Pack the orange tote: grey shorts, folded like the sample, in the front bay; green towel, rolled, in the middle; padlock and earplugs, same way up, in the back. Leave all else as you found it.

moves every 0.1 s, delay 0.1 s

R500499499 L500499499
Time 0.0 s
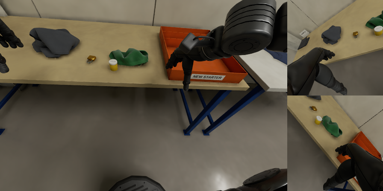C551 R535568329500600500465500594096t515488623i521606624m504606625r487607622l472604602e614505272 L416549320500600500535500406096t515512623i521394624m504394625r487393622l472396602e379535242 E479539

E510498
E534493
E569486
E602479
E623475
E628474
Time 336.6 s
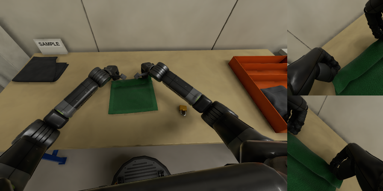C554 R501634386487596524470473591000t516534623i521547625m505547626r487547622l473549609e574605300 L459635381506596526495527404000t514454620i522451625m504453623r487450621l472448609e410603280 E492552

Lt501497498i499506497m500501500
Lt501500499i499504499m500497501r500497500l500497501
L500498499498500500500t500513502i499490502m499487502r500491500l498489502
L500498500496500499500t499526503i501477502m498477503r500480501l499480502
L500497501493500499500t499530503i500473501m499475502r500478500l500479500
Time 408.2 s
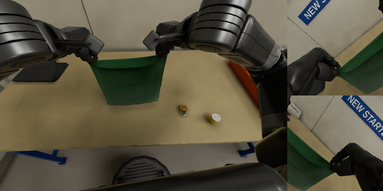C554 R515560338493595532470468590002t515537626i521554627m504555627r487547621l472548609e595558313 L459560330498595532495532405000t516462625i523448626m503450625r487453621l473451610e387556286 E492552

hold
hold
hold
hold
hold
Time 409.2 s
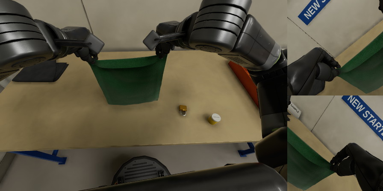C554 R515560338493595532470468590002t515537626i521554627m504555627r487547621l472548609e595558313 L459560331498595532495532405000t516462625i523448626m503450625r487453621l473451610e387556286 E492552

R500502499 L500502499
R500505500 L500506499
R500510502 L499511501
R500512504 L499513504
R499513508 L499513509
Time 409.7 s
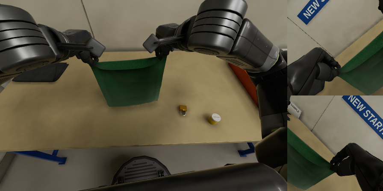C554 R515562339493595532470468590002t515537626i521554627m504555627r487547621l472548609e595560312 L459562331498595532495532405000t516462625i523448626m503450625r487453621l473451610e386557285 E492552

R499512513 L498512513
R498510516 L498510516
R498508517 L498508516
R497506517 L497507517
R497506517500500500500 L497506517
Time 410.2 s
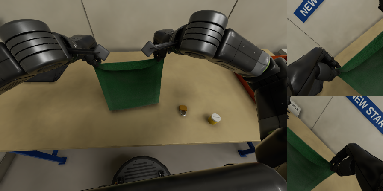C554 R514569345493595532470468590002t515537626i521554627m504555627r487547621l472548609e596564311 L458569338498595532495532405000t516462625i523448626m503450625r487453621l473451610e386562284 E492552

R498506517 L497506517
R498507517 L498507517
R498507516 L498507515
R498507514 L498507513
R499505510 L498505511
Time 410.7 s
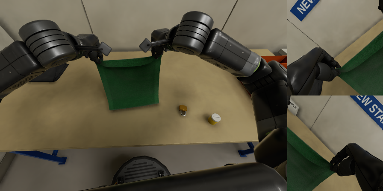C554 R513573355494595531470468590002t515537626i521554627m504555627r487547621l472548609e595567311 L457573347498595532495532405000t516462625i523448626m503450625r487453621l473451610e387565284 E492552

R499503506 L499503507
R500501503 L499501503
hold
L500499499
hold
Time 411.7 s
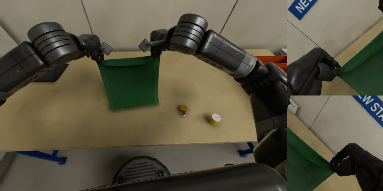C554 R512575358493595531470468590002t515537626i521554627m504555627r487547621l472548609e595568311 L456575351498595532495532405000t516462625i523448626m503450625r487453621l473451610e387566284 E492552

hold
hold
hold
hold
hold
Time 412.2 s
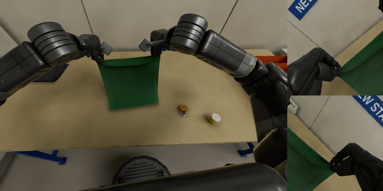C554 R512575358493595531470468590002t515537626i521554627m504555627r487547621l472548609e595568311 L456575351498595532495532405000t516462625i523448626m503450625r487453621l473451610e387566284 E492552

hold
hold
hold
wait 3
R499503504 L499503503
R499508509 L499508509
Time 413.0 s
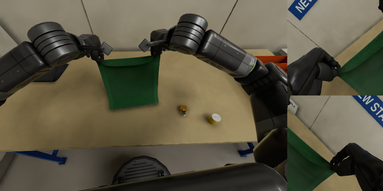C554 R512575358493595532470468590002t515537626i522554627m504555627r487547621l472548609e595568311 L456575351498595532495532405000t516462625i523448626m503450625r487453621l473451610e387566284 E492552

R498515515 L498514515e500505499
R497519518501500500500 L497519519501500500500
R496523521502500501500 L496523522
R496525522 L497525522502500500500
R497527523502500500500e498511498 L497527522
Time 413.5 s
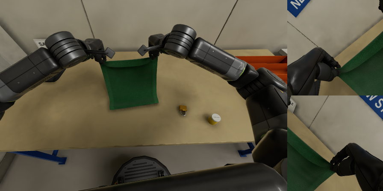C554 R511584368493594533471467590002t515537626i521554627m504555627r487547621l472548609e594572310 L455584360498594533495533406000t516462625i523448626m503450625r487453621l473451610e388569284 E492552

R497528523502500500500 L497527522502500501500
R497528521502500501500 L497528521502500501500
R497529521502500501500 L497529521
R497528520 L497529520502500500500
R498529520502500500500 L497529520503500500500e506511500
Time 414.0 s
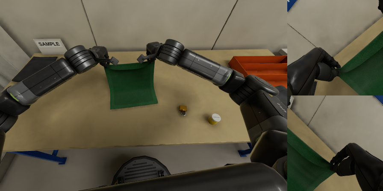C554 R509599379492593535471464589002t515537625i522554627m504555627r487547621l472548609e591579309 L453599372497594535495535406000t516462625i523448626m503450625r487453621l473451610e391577284 E492552

R498529519503500500500 L497529519503500500500
R497530519503500500500 L497530520503500500500
R497530519503500501500 L497530519503500500500
R497530520503500501500 L497530519503500500500
R498531519504500501500e489512499 L497530519504500501500
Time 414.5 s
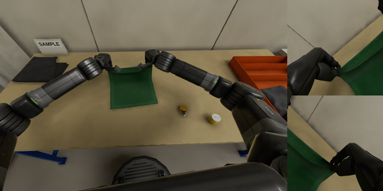C554 R508615390492592539471461587002t515538625i522554627m504555627r487547621l472548609e587586308 L452615382497592539495539408000t516462625i523448626m503450625r487453621l473451610e395583284 E492552

R498530518504500500500 L498530518504500501500
R498528516504500500500 L498529516504500500500
R498525514504500501500 L498525514504500500500
R499520511503500501500 L498520511
R499514508503500500500 L498514508502500501500
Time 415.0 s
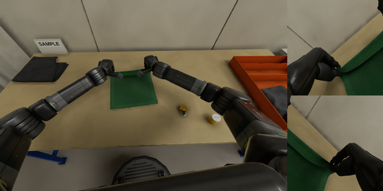C554 R506630399491589544471455585002t515538625i522554627m504555627r487547621l472548609e580592307 L451630391497589545494545411000t516462625i523448626m503450625r487453621l473451610e402591285 E492552

R499507504502500500500 L499507504
L500502500501500500500e501499501
hold
hold
hold
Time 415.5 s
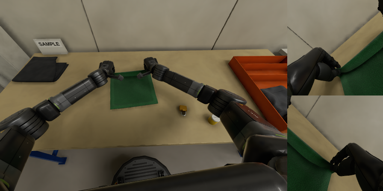C554 R506633401491589546471454584002t515538625i522554627m504556627r487547621l472548609e578594307 L450632393497589546494546411000t516462625i523448626m503450625r487453621l473451610e404592285 E492552

hold
R500498501501500500500 L499499501501500500500
R500499502503500500500 L499500502503500501500
R500500504505500501500 L499501504505499501500
R500501505506500501500 L499501505507499501500
R500502506508501501500 L499502506509500501500
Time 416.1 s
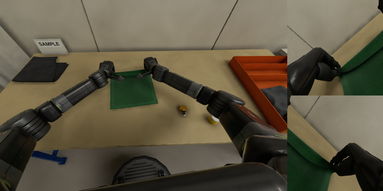C554 R506633403490586550471450582002t515538625i522554627m504556627r487547621l472548609e577596306 L450633395495586550494550414000t516462625i523448626m503450625r487453621l473451610e405594285 E492552

R499504505510501501500 L499505505510500501500
R500506504511500502500 L499506504511500501500
R500507502512500502500 L500507502511500502500
R500507498511500502500e492520486 L500507498511500502500
R501506494511500501500e493519485 L501506495511500502500
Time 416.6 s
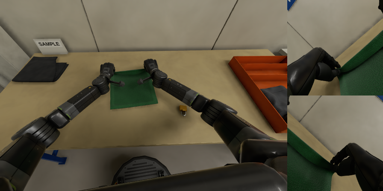C554 R506636406489576564473436572002t515538625i522554627m504556627r487547621l472548609e573604302 L449636398494576565493564424000t516461625i523448626m503450625r487453621l473451610e410602281 E492552

R502504492509500501500 L501504492509500501500
R502504490506500501500 L501503490506500501500
R501503490504500500500 L501503489504500501500
R501502490503500500500 L501503490503500500500
R501503490 L501503491
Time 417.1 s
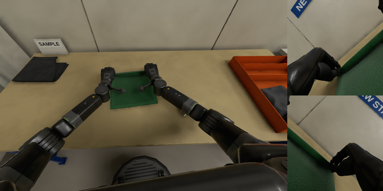C554 R506638402488568572474428564002t515538625i522554627m504556627r487547621l472548609e572611295 L450638394493568573492573432000t516461624i523448626m503450625r487453621l473451610e413610275 E492552

R502502492 L501503492501500500500
R501502493 L501502493e497501497
R501501495 L501501494
R500500497501500500500
hold
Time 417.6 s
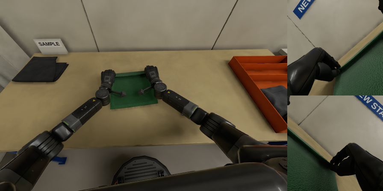C554 R507639399488567573474427563002t515538625i522554627m504556627r487547621l472548609e573613292 L450640391493567574492573433000t516461624i523448626m503450625r487453621l473451610e412611272 E492552

R500499499
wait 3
R500498498499499501500t503529487l500501500 L500497498500500499500
R501497496499498501500t502521492i498487495m500493496r500504501l499505500 L500496496500501499500t501481492i497511495m501502498r500496501l499496500
R501496493499498501500t501504497i499500498m500502497r500511501l498512501 L500496493499501499500t500497498i498498499m501493500r500489501l499491501
R502496491499499500500t500492499i500510500m500508499r500515501l499518501 L501496490498501499500t499508500i498491500m501489500r500486501l499485501
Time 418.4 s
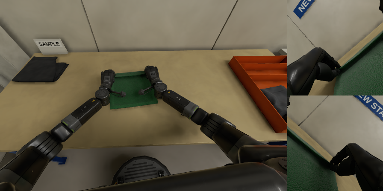C554 R507639398486568572474427563002t515538625i521555627m504556627r487547621l472550609e574613291 L450639391494567574492573433000t516461624i523447626m503449625r487452621l473451610e411611272 E492552

R501494490496500500500t501490499i500509498m500508498r500510500l501513500 L501495490496500499500t500511500i498490498m500487500r501490500l500488500
R501492491494500499500t501489500i500510498m500507499r500508499l502506499 L502493491494500499500t500512500i499489498m500489500r500492499l501493499
R500488494492500499500t500495500i500504499m500502499r500505499l501502499 L503488495492500499500t500505500i500494499m500495500r500495499l501495499
R499487498490500499500i500501500 L502486498491500499500i500498500m500499500r500496500
R497486501487500498500m500499501 L502485502488500498500i500501501
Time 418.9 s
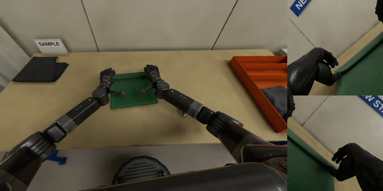C554 R507636394486573567473432568022t515528624i521566625m504565625r487563621l473566609e579610293 L451637387495573568493568427023t515472624i521434624m504434625r487437621l473436610e406608272 E492552

R497487504485500498500t500501500 L502487505485500498500
R497487507484500498500i500499500 L501488508483501498500m500501500
R497490510483500498500 L501490510483501498500
R496492511483500497500 L500492511483500497500
R495494511483500497500 L502494512483500497500
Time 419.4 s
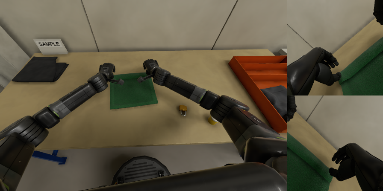C554 R506632396489588546471452583020t515529624i521564625m504564626r487565621l472567609e580597304 L452632389498588548494548412021t515471624i521435625m504435625r488435622l473433609e403596282 E492552

R495496511483500498500e484472522 L501496512483500497500
R496497511483500498500 L501497512483500497500e514474524
R497498512483500498500 L500498512483500498500e519475523
R496498512483500498500 L500498513483500498500e525477523
R496499511484500498500 L500500512485500498500
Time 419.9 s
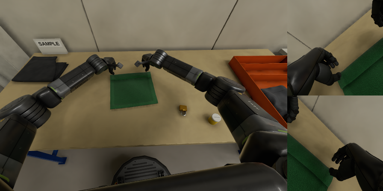C554 R504631402493598518470481593020t515529624i521564625m504564626r487565621l472567609e572584315 L452631395502598520496520402021t515471624i521435625m504436625r488435622l473433609e409583293 E492552

R496500510486500498500 L501500511486500498500
R497500508489500499500 L501499509489500498500
R498500505493500499500 L501499506493500498500
R499499502497500500500 L500500501496499499500
R499499500499500500500 L500499499499499500500
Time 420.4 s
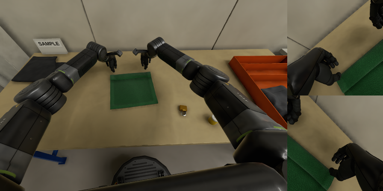C554 R502631406495600496469503595020t515529624i521564625m504564626r487565621l472567609e556576319 L453631399505600497496498400021t515471624i521435625m504436625r488435622l473433609e423576301 E492552

hold
hold
hold
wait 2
R500499497
hold
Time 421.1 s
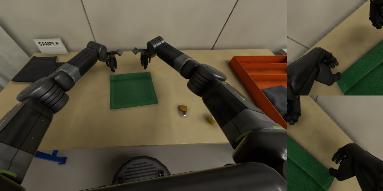C554 R502631406495600495469504595020t515529624i521564625m504564626r487565621l472567609e555576319 L453631399505600496497497400021t515471624i521435625m504436625r488435622l473433609e424575302 E492552

hold
hold
R501499497500502501500t500494500i500506500m500506499r500506500l500506500 L501499497500499499500t500506500i500494500m500493500r500493500l500493500
R501499496500503502500t500488500i500512500m500512499r500511500l500512500 L501499496500497498500t500512500i500488500m500488500r500490500l500488500
R500499494499505503500t500483500i500517500m500517500r500515500l500514500 L502499494500495497500t500517500i500484500m500485500r500483500l500485500
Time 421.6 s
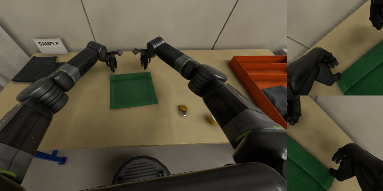C554 R502631405494600495471503596025t515527624i521567625m504567625r487568621l472570609e555576319 L453631399506600496497497400026t515474624i521433625m504432625r488432622l473430610e424575302 E492552

R500500493499507503500t500485500i500515500m500515500r500513500l501513500 L503500493500494496500t500515500i500486500m500486500r500485500l500486500
R499501491499507504500r500510500 L504501492500493496500i500491500r500490500
R500502491499507504500m500504500 L503502492500494496500
R500502492500505503500l500503500 L504502492500495497500
R499503492500503501500 L504503492500497498500
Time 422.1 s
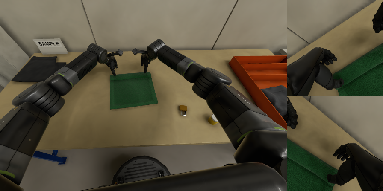C554 R502632402488599494482504598059t515510624i521584625m504584625r487584621l473585609e560579318 L454632396513599497508496400060t515491624i521416626m504416625r488415622l472413610e420578300 E492552

R499504491 L504504492
R499504492 L503505493
R499505493 L503505494
R499506494 L502506495
R500507496 L502506497
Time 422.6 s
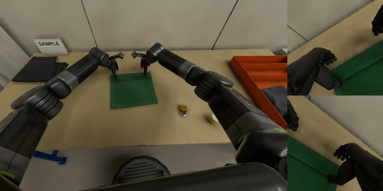C554 R501635399487599494483503599060t515509624i521584625m504584625r487585621l473587609e563581317 L456635393514599498510496401060t515491624i521416626m504416625r488415622l472413610e418580298 E492552

R500507497 L501507498
R500507498 L501507498
R500507498 L500508498
R500507499 L500507498
R500506499 L500506499
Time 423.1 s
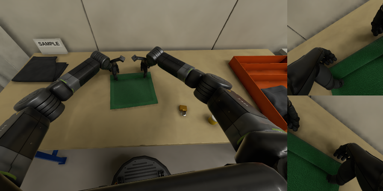C554 R501639398487599494483503598060t515509624i521584625m504584625r487585621l473587609e562583316 L456639393514599498509496401060t515491624i521416626m504416625r488415622l472413610e419582298 E492552

R500504499 L500504499
R500503499 L500503499
hold
hold
hold
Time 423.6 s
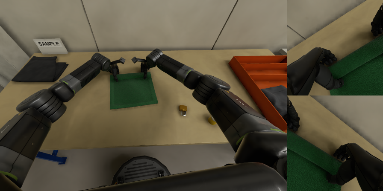C554 R501642398487599494483504598060t515509624i521584625m504584625r487585621l473587609e561584316 L456642393514599498509496401060t515491624i521416626m504416625r488415622l472413610e419583297 E492552

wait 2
L500499499
R500499499 L500500499
R500500500 L500501500
R500501500 L500501501
R500500502 L499500502
R500499503 L499499503
R499498504 L499499503
